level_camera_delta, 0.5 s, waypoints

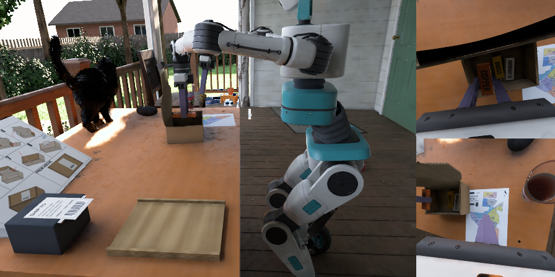R -44 274 1432, -20 93 -31, 14 34 93, 0. L -110 303 1127, 0 100 -1, 6 1 100, 37. Base. Camera 413, -2 35 94, 100 5 0

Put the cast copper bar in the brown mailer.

R500499499500500500501 L499585507501500500490 B500500500
